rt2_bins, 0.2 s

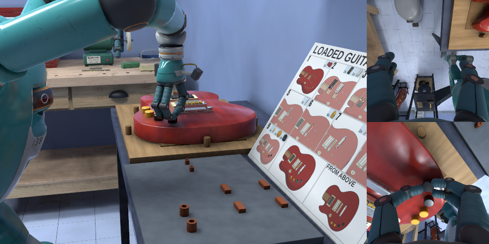R 474 -62 917, 0 -1 -100, -62 -78 0, 14, tips 0 -17 130, 12 14 131, -12 14 131. L 340 417 1025, 0 0 -100, 0 -100 0, 126, tips 0 75 145, 12 -74 147, -12 -74 147. Base. Camera 366 -1059 1209, 13 95 -29, 99 -13 0

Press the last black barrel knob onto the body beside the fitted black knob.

0 128 128 131 128 128 128 255 128 113 140 128 140 137 128 140 137 128 128 128 128 128 128 0 128 128 128 128 128 128 128 128 128 128 128 128
